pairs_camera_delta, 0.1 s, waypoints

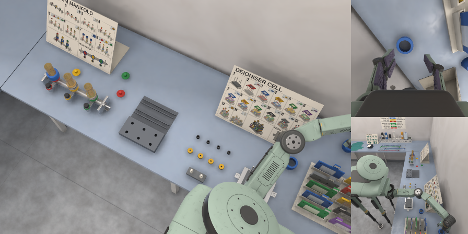R 802 101 1748, 1 40 92, -84 50 -21, 71. Base. Camera 1771, -2 -40 -92

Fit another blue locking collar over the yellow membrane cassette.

position x=+17 y=+16 z=+39 rotation rx=+0.2 ry=-0.8 rz=-4.3 | base forward=+0 left=+0 turn_left=+0.0
